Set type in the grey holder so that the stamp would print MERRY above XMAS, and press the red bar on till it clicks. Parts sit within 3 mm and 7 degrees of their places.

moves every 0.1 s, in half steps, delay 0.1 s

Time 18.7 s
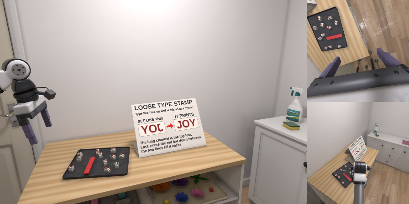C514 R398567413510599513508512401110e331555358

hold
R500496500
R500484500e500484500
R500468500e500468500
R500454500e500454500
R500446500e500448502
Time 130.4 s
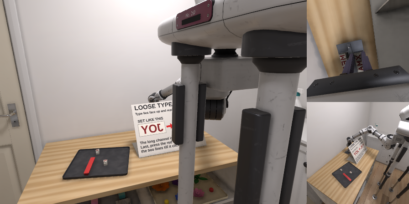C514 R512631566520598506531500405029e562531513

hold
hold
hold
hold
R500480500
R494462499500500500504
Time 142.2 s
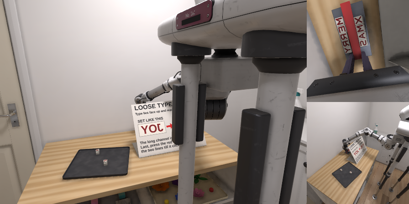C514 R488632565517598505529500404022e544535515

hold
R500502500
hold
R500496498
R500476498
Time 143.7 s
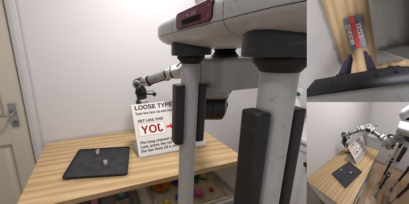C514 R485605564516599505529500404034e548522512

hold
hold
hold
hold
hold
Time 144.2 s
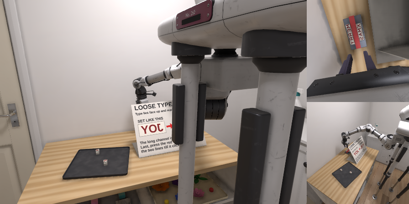C514 R485605564516599505529500404034e548522512

hold
hold
hold
hold
hold
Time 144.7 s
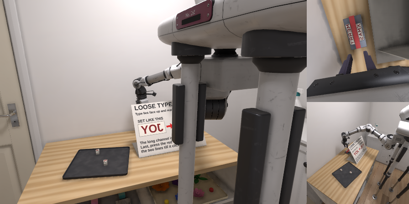C514 R485605564516599505529500404034e548522512

done
